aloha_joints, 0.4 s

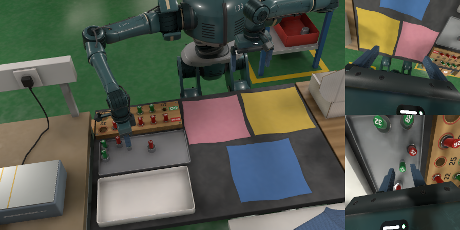R joints 107 72 -121 91 -85 76 -81, 445 -453 68, -1 0 -100, -99 -13 1, 40. L joints 119 17 -91 89 -62 98 -107, 416 23 315, 0 0 -100, 0 -100 0, 110. Torso joints 369. Base. Camera 1358 -334 1097, -70 5 -72, 15 99 -7
[2.081, 0.297, -1.585, 1.545, -1.084, 1.713, -1.862, 1.00, 1.870, 1.249, -2.103, 1.580, -1.478, 1.331, -1.409, 0.36, 0.369, 0.000, 0.000, 0.000]

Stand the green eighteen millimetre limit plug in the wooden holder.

[2.080, 0.298, -1.585, 1.546, -1.084, 1.713, -1.862, 1.00, 1.814, 1.236, -2.113, 1.565, -1.486, 1.269, -1.409, 0.36, 0.369, 0.000, 0.000, 0.000]
